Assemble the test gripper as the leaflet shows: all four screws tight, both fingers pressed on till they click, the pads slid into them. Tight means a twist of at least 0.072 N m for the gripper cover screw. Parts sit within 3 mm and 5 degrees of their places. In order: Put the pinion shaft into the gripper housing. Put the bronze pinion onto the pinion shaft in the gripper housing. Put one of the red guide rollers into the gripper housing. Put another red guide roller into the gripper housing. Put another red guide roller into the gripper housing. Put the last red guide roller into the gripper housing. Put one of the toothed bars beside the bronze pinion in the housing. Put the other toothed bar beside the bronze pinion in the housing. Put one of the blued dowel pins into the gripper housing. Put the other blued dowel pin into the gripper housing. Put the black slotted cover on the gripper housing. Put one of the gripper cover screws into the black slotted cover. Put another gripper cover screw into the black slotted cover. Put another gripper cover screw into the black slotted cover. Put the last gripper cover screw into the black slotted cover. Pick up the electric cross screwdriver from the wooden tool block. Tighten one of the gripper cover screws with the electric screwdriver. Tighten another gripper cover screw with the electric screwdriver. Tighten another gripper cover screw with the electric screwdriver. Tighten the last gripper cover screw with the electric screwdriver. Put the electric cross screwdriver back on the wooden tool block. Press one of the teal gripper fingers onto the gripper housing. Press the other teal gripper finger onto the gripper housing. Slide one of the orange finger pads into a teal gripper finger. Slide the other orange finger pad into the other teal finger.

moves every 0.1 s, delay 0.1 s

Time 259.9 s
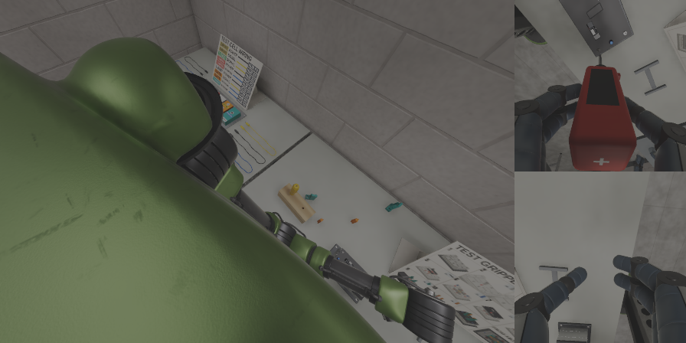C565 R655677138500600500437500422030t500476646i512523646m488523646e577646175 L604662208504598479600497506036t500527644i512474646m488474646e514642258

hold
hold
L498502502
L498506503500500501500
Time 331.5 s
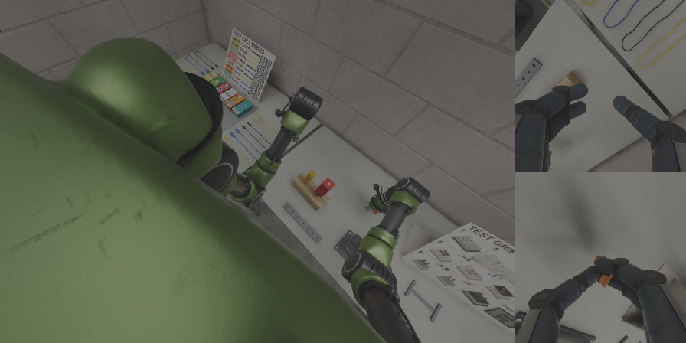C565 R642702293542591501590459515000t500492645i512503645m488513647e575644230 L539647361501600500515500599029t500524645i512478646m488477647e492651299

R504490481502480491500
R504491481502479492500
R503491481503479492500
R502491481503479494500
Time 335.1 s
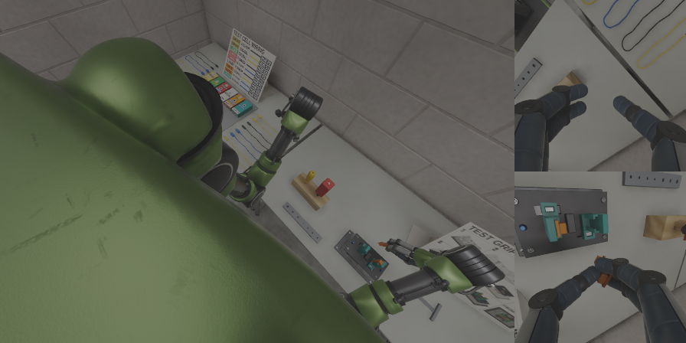C565 R627678251474589536437456564000t500491645i512503644m488513647e560653205 L539647362500600500515500599029t500524645i512478646m488477647e492651300

R488496496487489486500
R486495496489486486500
R484496495491484488500
R481497494494481491500
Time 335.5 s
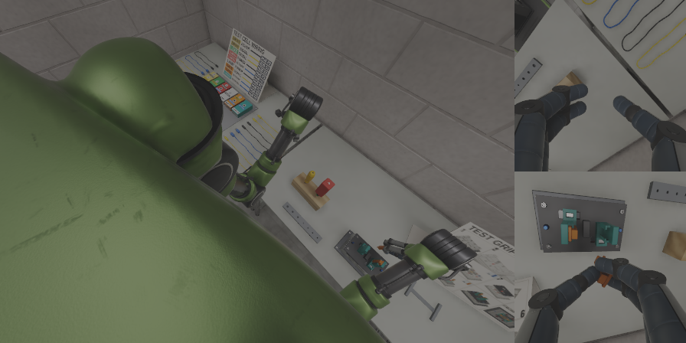C565 R623677249488598516421481559000t500491645i512503644m488513647e552654202 L539647362500600500515500599029t500524645i512478646m488477647e492651300

R480498493497480494500
R482501494499481497500
R487504496500485499500
R492504497500491500500
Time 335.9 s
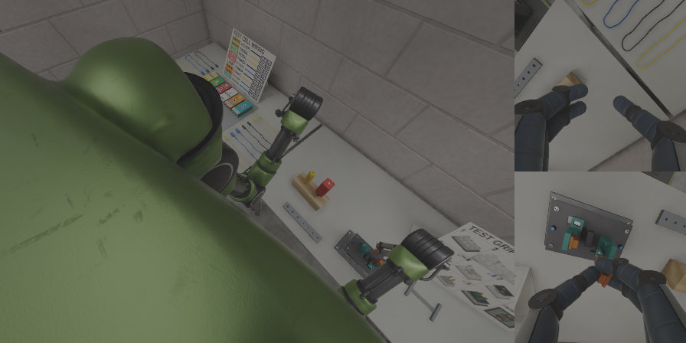C565 R618676247493599510410489541000t500491645i512503644m488513647e546655198 L539647362501600500515500599029t500524645i512478646m488477647e492651300

hold
hold
hold
hold
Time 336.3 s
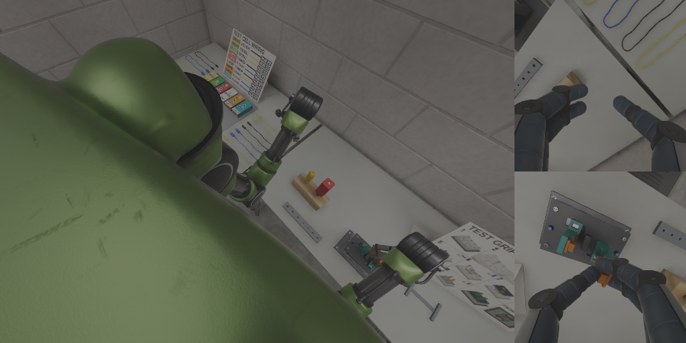C565 R616677246492599509407489534000t500491645i512503644m488513647e544655196 L539647362500600500515500599029t500524645i512478646m488477647e492651300

R500500500499498501500
R500500500499496502500
R501500501498495502500
R501500501498495502500
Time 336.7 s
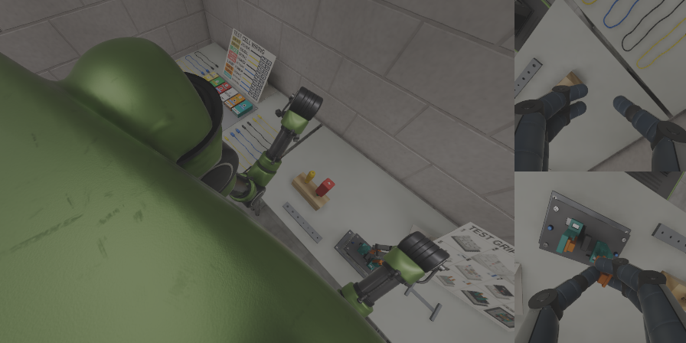C565 R616677247490599508406488532000t500491645i512503644m488513647e544655196 L539647362501600500515500599029t500524645i512478646m488477647e492651300

R501500501498495502500
R500500501498495503500
R500501500498496503500
R501501500497497503500
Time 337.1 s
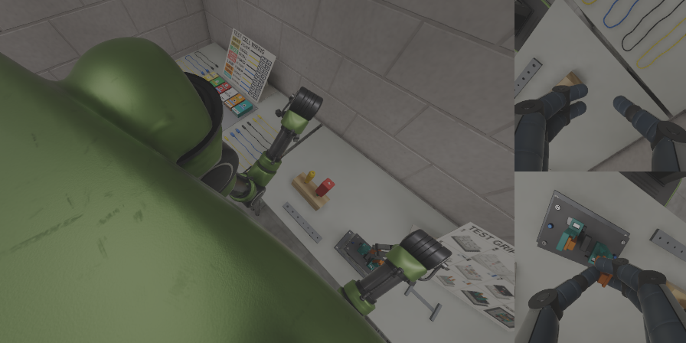C565 R616678247486599504404486525000t500491645i512503644m488513647e547655198 L539647362501600500515500599029t500524645i512478646m488477647e492651300

R501502501497499504500
R501502502496500504500
R501503502496500504500
R501503502496500504500
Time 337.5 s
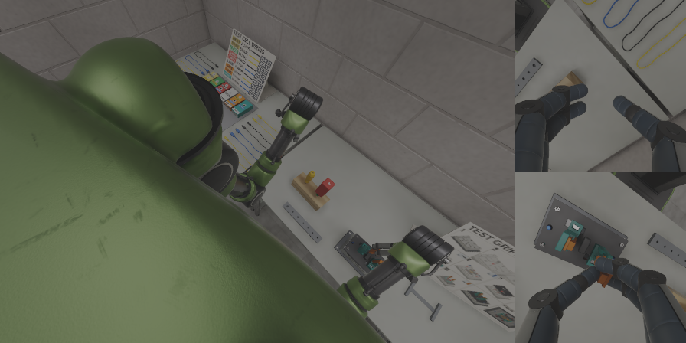C565 R617679248481598499405482525000t500491645i512503644m488513647e550655201 L539647362501600500515500599029t500524645i512478646m488477647e492651300

R501503502496500504500
R500504502496500504500
R500504501497500504500
R500504501497500503500t500505498m500488495
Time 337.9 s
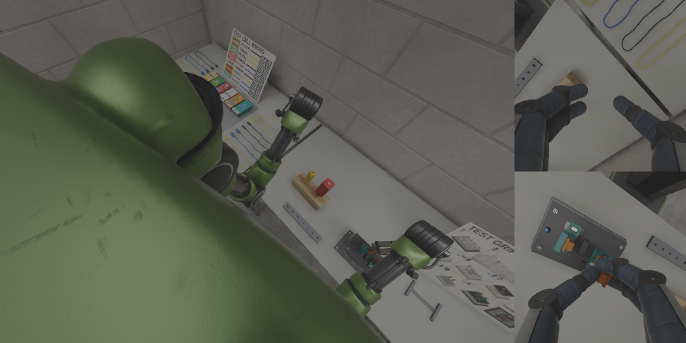C565 R617680248476597495406479526000t500491645i512503644m488513647e553654203 L539647362501600500515500599029t500524645i512478646m488477647e492651300

hold
R499501500
hold
hold
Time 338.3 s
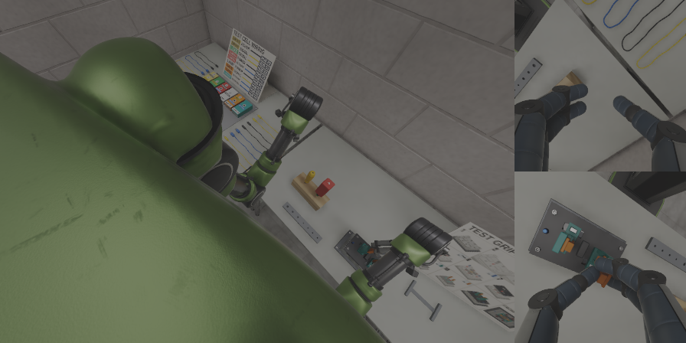C565 R617681249475597493406478527000t500491645i512503644m488512646e554654204 L539647362501600500515500599029t500524645i512478646m488477647e492651300

R498499500
R498499501500501500500
R498500501
R499501500
R499502499
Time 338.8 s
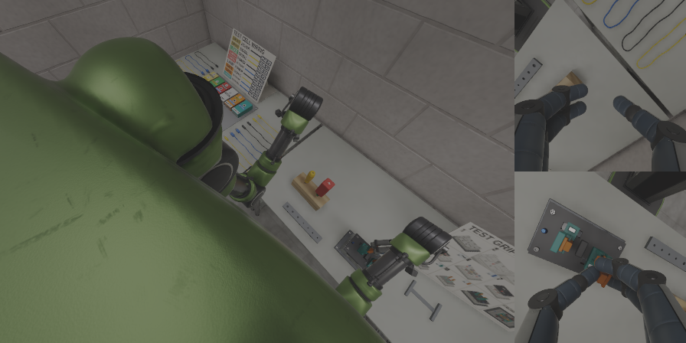C565 R617681249475597493406478527000t500491645i512503644m488512646e554654204 L539647362500600500515500599029t500524645i512478646m488477647e492651300

R499503499
R499502499501500499500
R499501499502500498500
R499500498503500497500
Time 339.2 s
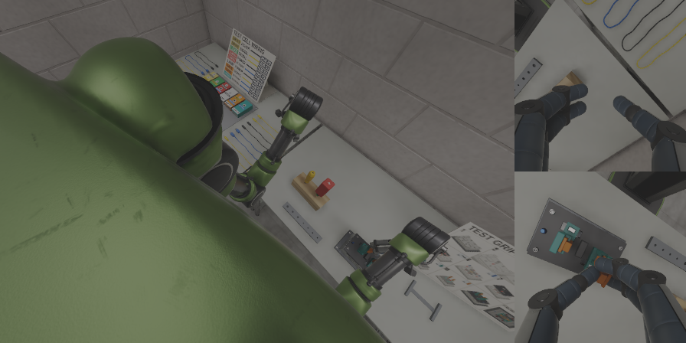C565 R617682249475597493406478527000t500491645i512503644m488512646e553654204 L539647362500600500515500599029t500524645i512478646m488477647e492651300

R498500498504500496500
R497500497505500494500
R496500497506500493500
R496501496507500493500
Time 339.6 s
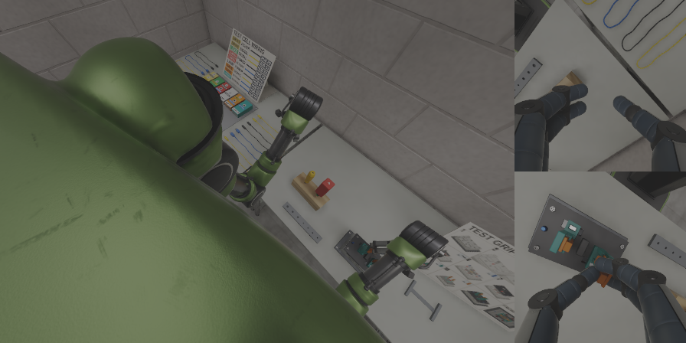C565 R616682249481598498405482526000t500491645i512503644m488512646e549655200 L539647362500600500515500599029t500524645i512478646m488477647e492651300

R496500496507500493500
R496500496506500494500
R496500497505500495500
R498502498503500497500
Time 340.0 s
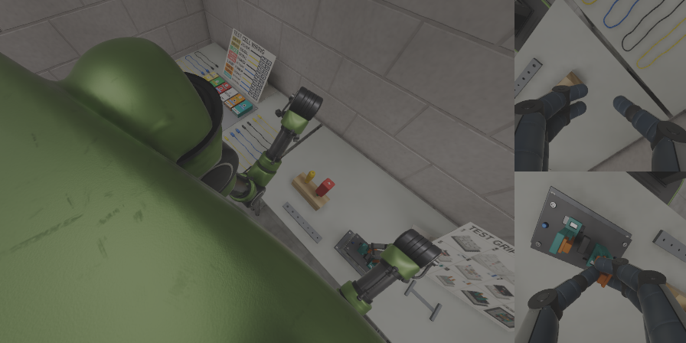C565 R615682248489599506404488525000t500491645i512503644m488512646e543655195 L539647362501600500515500599029t500524645i512478646m488477647e492651300

R499502498
R499503499
R499504499
R499507499
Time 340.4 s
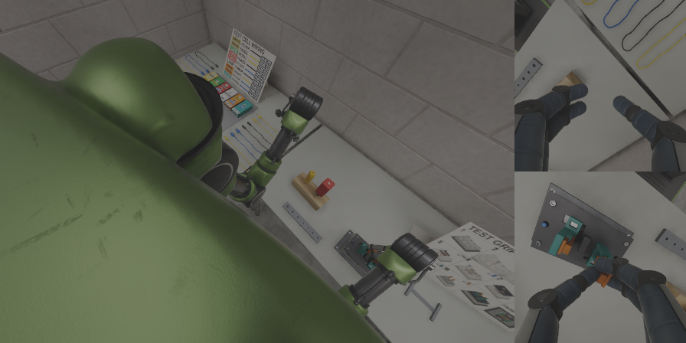C565 R615683248491599508404489525000t500491645i512503644m488512646e542654194 L539647362500600500515500599029t500524645i512478646m488477647e492651300

R499509499
R499507499
hold
hold
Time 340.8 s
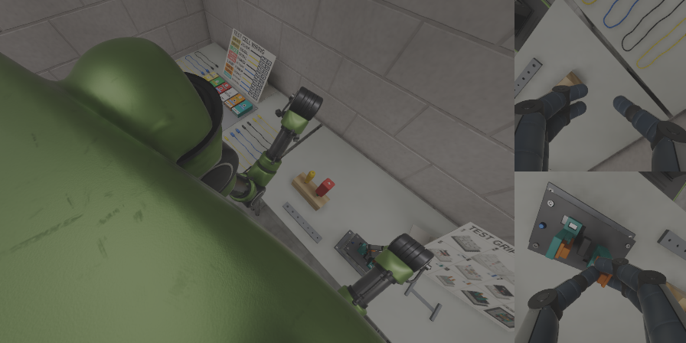C565 R615686247491599508404489525000t500491645i512503644m488512646e541654193 L539647362501600500515500599029t500524645i512478646m488477647e492651300

hold
Rt500504499m500492497
Rt500501500m500497499
Rt500499500i500501500m500501500
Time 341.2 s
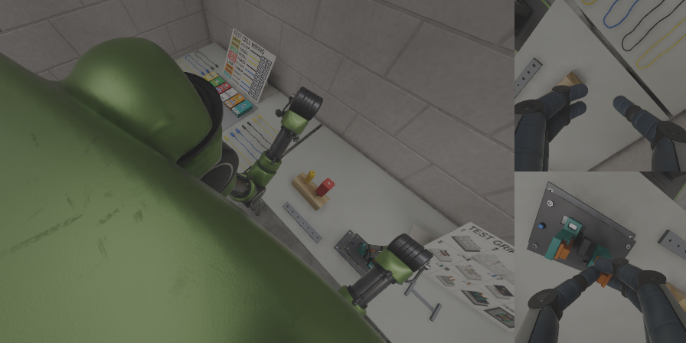C565 R615686247491599508404489525000t500490646i512503644m488513647e541654193 L539647362500600500515500599029t500524645i512478646m488477647e492651300

Rt500498500i500503500m500502500
Rt500497499i500504500m500503499
Rt500496499i500505500m500504499
Rt500494500i500509502m500506500
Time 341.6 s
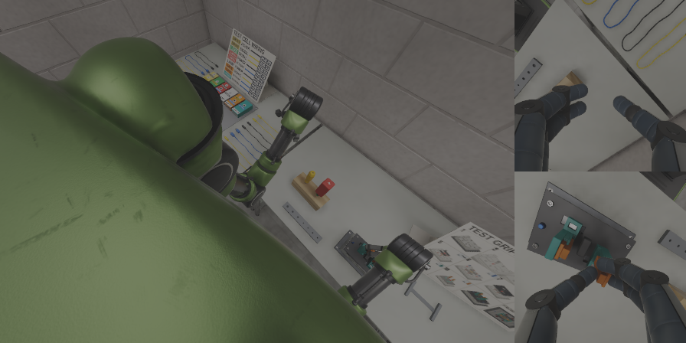C565 R615686247491599508404489525006t500487645i512506644m488516646e541654193 L539647362501600500515500599029t500524645i512478646m488477647e492651300

Ri500509502m500503501
Ri500508502m500499501
hold
Rm500498500
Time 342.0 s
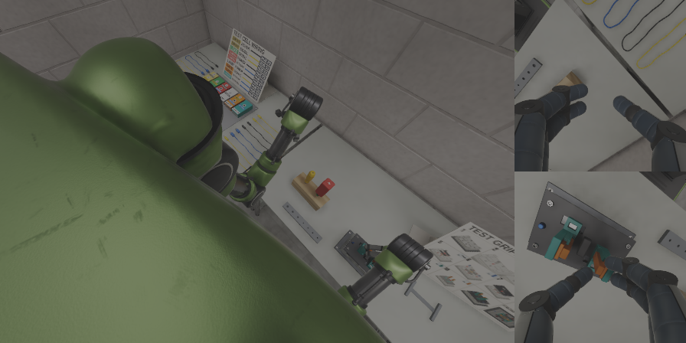C565 R615686247491599508404489525016t500483646i512514646m488518647e541654193 L539647362501600500515500599029t500524645i512478646m488477647e492651300

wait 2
R500491501t500492500i500509500m500507500
R500482505t500484500i500517500m500516500
R501471513t500485500
R502464521
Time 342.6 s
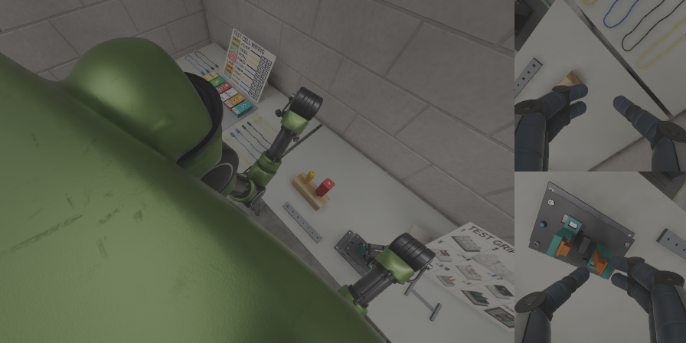C565 R615683249491599508404489525036t500473646i512526647m488526647e543655195 L539647362501600500515500599029t500524645i512478646m488477647e492651300

R504461527
R504464529500500500500
R503475526
R502486520
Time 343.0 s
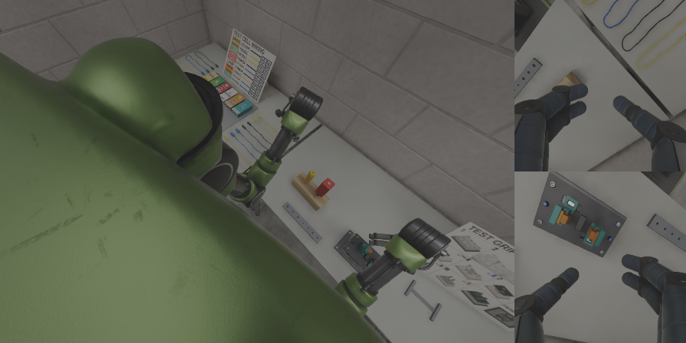C565 R617670258491599508404489525049t500466646i512533647m488533647e553654205 L539647362500600500515500599029t500524645i512478646m488477647e492651300

R500495511
R500498504
hold
hold
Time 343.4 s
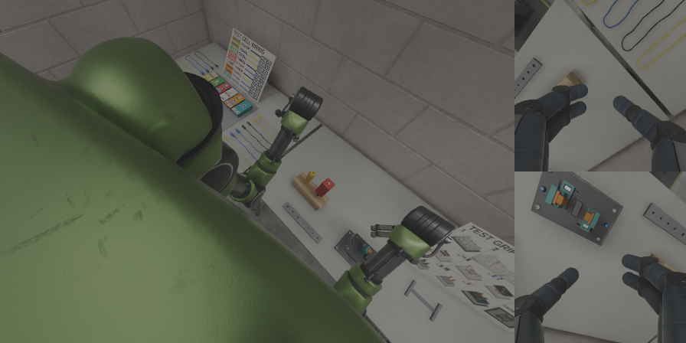C565 R617668262491599508404489525049t500466646i512533647m488533647e555654207 L539647362501600500515500599029t500524645i512478646m488477647e492651300

hold
hold
hold
hold
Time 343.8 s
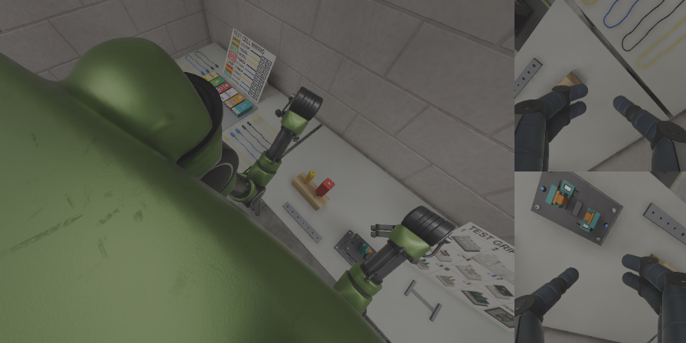C565 R617668262491599508404489525049t500466646i512533647m488533647e555654207 L539647362500600500515500599029t500524645i512478646m488477647e492651300

hold
hold
hold
hold
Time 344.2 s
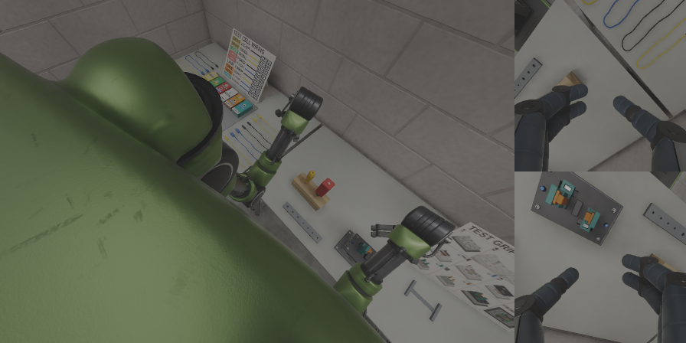C565 R617668262491599508404489525049t500466646i512533647m488533647e555654207 L539647362501600500515500599029t500524645i512478646m488477647e492651300

done
